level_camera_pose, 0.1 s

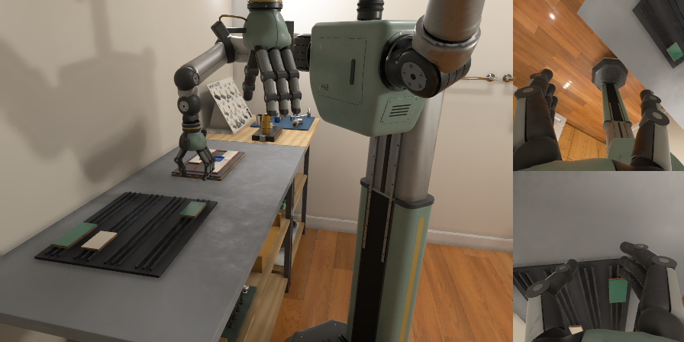R -207 451 1207, 3 100 0, 97 -3 -24, 64, tips 0 -41 145, 23 40 147, 0 40 147, -23 39 147. L 15 114 690, 0 100 0, -42 0 91, 126, tips 0 76 145, 23 -74 147, 0 -74 147, -23 -74 147. Base. Camera 537, 0 35 94, 100 0 0
R448613552503600500597497476064t500500500i500500500m500500500r500500500 L504528422500600500458500591126t500500500i500500500m500500500r500500500 B500500500

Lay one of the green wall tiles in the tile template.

R449613537503600500597497476065
